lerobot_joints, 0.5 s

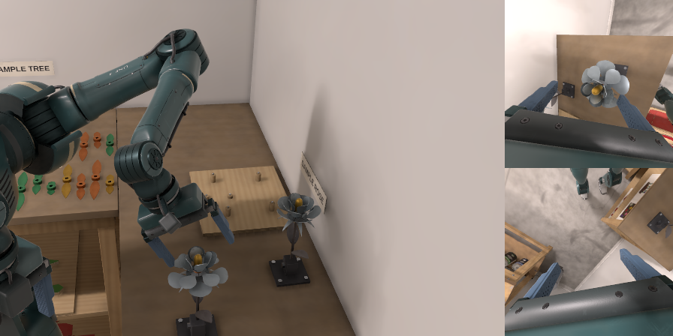R joints 127 41 -99 107 -59 97 -114, 387 -152 1242, 0 0 -100, 0 100 0, 110. L joints 125 43 -116 125 -96 85 21, 433 207 1137, 39 26 -89, -75 -48 -47, 110. Torso joints 484. Base. Camera 824 -409 1800, -36 75 -55, 88 47 6
{"right_j1.pos": 126.5, "right_j2.pos": 40.9, "right_j3.pos": -98.8, "right_j4.pos": 107.2, "right_j5.pos": -59.3, "right_j6.pos": 96.7, "right_j7.pos": -114.1, "right_grip.pos": 100, "left_j1.pos": 124.7, "left_j2.pos": 43.2, "left_j3.pos": -116.0, "left_j4.pos": 124.9, "left_j5.pos": -96.3, "left_j6.pos": 85.1, "left_j7.pos": 20.5, "left_grip.pos": 100, "t1.pos": 484.3, "forward.pos": 0.0, "left.pos": 0.0, "turn_left.pos": 0.0}

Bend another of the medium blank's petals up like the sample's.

{"right_j1.pos": 126.5, "right_j2.pos": 40.9, "right_j3.pos": -98.8, "right_j4.pos": 107.1, "right_j5.pos": -59.3, "right_j6.pos": 96.7, "right_j7.pos": -114.1, "right_grip.pos": 100, "left_j1.pos": 120.2, "left_j2.pos": 28.5, "left_j3.pos": -117.6, "left_j4.pos": 107.8, "left_j5.pos": -81.0, "left_j6.pos": 96.1, "left_j7.pos": 61.1, "left_grip.pos": 100, "t1.pos": 484.0, "forward.pos": -0.1, "left.pos": -0.2, "turn_left.pos": 0.0}
